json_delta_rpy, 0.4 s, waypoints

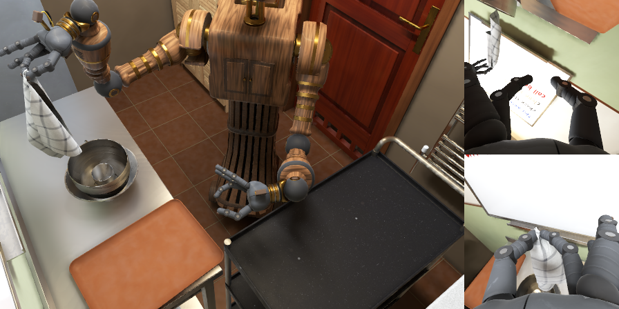R 604 -523 552, 90 -35 -26, -36 -93 0, 0, tips 0 -14 146, 23 92 138, 0 4 148, -23 88 140. L 699 6 217, 38 -92 -1, 86 36 -36, 30, tips 0 25 145, 23 -103 129, 0 -23 146, -23 -103 129. Camera 1289 151 1180, -62 -12 -77, -19 98 0

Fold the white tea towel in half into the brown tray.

{"right": {"position": {"x": 43.1, "y": 86.8, "z": 21.7}, "rotation": {"roll": -1.8, "pitch": -4.2, "yaw": 8.5}, "thumb": {"thumb_x": 0.0, "thumb_y": 7.6, "thumb_z": -2.5}, "index": {"index_x": 0.0, "index_y": -3.2, "index_z": 1.7}, "middle": {"middle_x": 0.0, "middle_y": -9.3, "middle_z": -4.2}, "ring": {"ring_x": 0.0, "ring_y": -1.1, "ring_z": 0.8}}, "left": {"position": {"x": 2.3, "y": -3.5, "z": 14.8}, "rotation": {"roll": 1.6, "pitch": -14.2, "yaw": -6.5}, "thumb": {"thumb_x": 0.0, "thumb_y": -0.3, "thumb_z": 0.2}, "index": {"index_x": 0.0, "index_y": 0.0, "index_z": -0.2}, "middle": {"middle_x": 0.0, "middle_y": -0.3, "middle_z": 0.1}, "ring": {"ring_x": 0.0, "ring_y": 0.0, "ring_z": -0.2}}}
